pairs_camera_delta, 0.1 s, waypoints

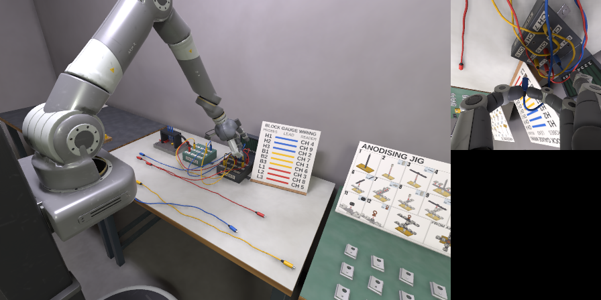R 69 8 1046, 49 73 47, 5 -56 83, 5, tips 0 -17 159, 30 95 176, 0 11 161, -30 95 176. Camera 667, 4 -87 -49

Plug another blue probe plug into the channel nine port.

position x=+0 y=+7 z=+5 rotation rx=-0.7 ry=+1.7 rz=-1.5 grip=-5 thumb thumb_x=+0 thumb_y=+14 thumb_z=-8 index index_x=+0 index_y=-1 index_z=+0 middle middle_x=+0 middle_y=-20 middle_z=-13 ring ring_x=+0 ring_y=-1 ring_z=+0
